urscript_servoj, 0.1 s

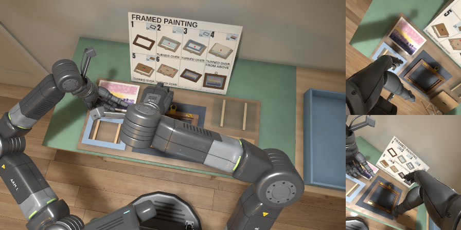R joints 144 12 -84 90 -83 97 -102, 436 32 341, 0 0 -100, 100 0 0, 96, tips 15 -12 123, 21 106 124, 4 106 125, -13 107 122, -28 104 102. L joints 111 52 -75 96 111 -100 129, 487 180 197, -11 -80 -59, -16 -57 80, 96, tips 15 12 123, 21 -106 124, 4 -106 125, -13 -107 122, -28 -104 102. Torso joints 178. Base. Camera 199 -82 1012, 33 8 -94, 18 -98 -2
servoj([2.5148, 0.2149, -1.4699, 1.5668, -1.4459, 1.6986, -1.7761]) # right
rq_move(0) # right
set_thumb([0.015, -0.012, 0.123]) # right
set_index([0.021, 0.106, 0.124]) # right
set_middle([0.004, 0.106, 0.125]) # right
set_ring([-0.013, 0.107, 0.122]) # right
set_little([-0.028, 0.104, 0.102]) # right
servoj([1.9440, 0.8993, -1.3114, 1.6761, 1.9439, -1.7385, 2.2588]) # left
rq_move(0) # left
set_thumb([0.015, 0.012, 0.123]) # left
set_index([0.021, -0.106, 0.124]) # left
set_middle([0.004, -0.106, 0.125]) # left
set_ring([-0.013, -0.107, 0.122]) # left
set_little([-0.028, -0.104, 0.102]) # left
set_torso([0.178])
set_base([0.000, 0.000, 0.0000])

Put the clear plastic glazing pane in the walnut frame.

servoj([2.5128, 0.2144, -1.4711, 1.5674, -1.4469, 1.6971, -1.7751]) # right
servoj([2.0429, 0.8113, -1.4267, 1.6821, 1.9399, -1.7547, 2.4443]) # left
